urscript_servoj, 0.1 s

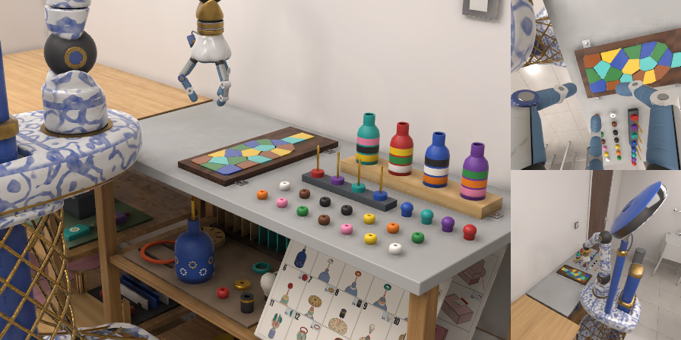R joints 20 3 -13 132 2 45 7, 321 -161 178, 0 1 -100, 76 -65 0, 64, tips 0 -40 142, 35 20 141, -34 20 142. Torso joints 518. Base. Camera -849 -1551 708, 64 68 -36, 73 -69 0
servoj([0.3445, 0.0515, -0.2201, 2.3069, 0.0275, 0.7873, 0.1292])
rq_move(140)
set_thumb([0.000, -0.040, 0.142])
set_index([0.035, 0.020, 0.141])
set_middle([-0.034, 0.020, 0.142])
set_torso([0.518])
set_base([0.000, 0.000, 0.0000])

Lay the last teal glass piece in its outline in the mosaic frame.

halt
